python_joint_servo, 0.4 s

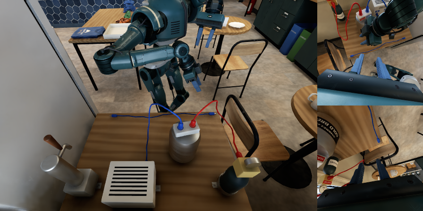R joints 63 80 -63 132 -106 67 28, 416 -263 1022, 45 22 -87, -44 90 0, 36. L joints 133 2 -106 95 -46 48 -2, 353 -167 1181, 6 -48 -88, -99 -13 0, 36. Torso joints 434. Base. Camera 618 -796 1487, -44 50 -74, 78 63 -4
right.servo_j([1.106, 1.388, -1.099, 2.306, -1.858, 1.164, 0.481])
right.gripper.move(0.036)
left.servo_j([2.329, 0.039, -1.848, 1.657, -0.796, 0.833, -0.031])
left.gripper.move(0.036)
torso.move(0.434)
base.move(0.000, 0.000, 0.000)

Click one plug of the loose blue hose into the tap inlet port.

right.servo_j([1.112, 1.329, -1.121, 2.258, -1.802, 1.308, 0.420])
